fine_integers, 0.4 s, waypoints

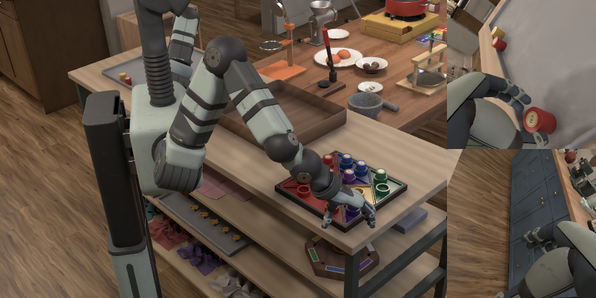R 433 -358 203, 0 0 -100, 100 0 0, 81, tips 13 -10 103, 18 89 104, 3 90 105, -11 90 102. L 25 760 45, -1 -1 -100, 65 -76 0, 37, tips 12 -14 105, 20 -63 106, 5 -64 105, -8 -34 55. Base. Camera 115 -1316 1039, 5 85 -53, 99 -11 -9
43317,-35790,20317,-22199,-22180,21,8060,1257,-1038,10328,1774,8901,10426,332,8964,10527,-1053,8993,10217,2539,75973,4491,29354,10951,-139,3709,1236,-1391,10475,2005,-6316,10555,486,-6404,10535,-827,-3385,5527,0,0,0

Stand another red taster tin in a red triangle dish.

43359,-35791,20304,-22194,-22177,17,8060,1251,-1032,10330,1776,8896,10428,329,8961,10529,-1056,8988,10219,2533,75861,3413,29358,10970,-170,2228,1243,-2118,10477,2008,-5308,10569,484,-5623,10537,-828,-3427,5567,2,-1,1
